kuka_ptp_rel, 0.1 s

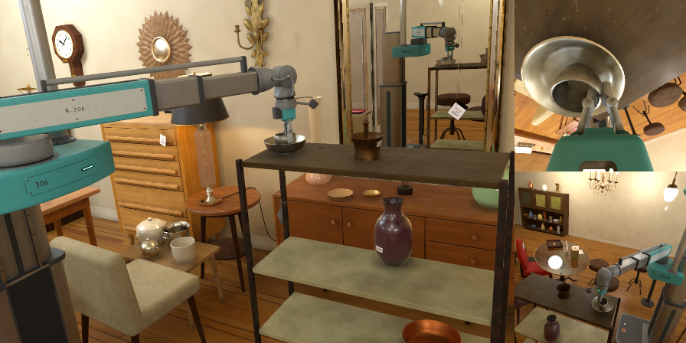R joints -60 116 157 -4 -91 10, 439 643 47, 5 -4 -100, 76 -64 7, 5. Torso joints 872. Camera 1148 -630 385, -53 80 -29, 85 53 -9

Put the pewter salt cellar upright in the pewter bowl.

PTP_REL {A1 0.00, A2 0.1, A3 0.0, A4 0.05, A5 0.01, A6 0.00}
GRIP(0.0)
SET_torso({t1 -1.6})
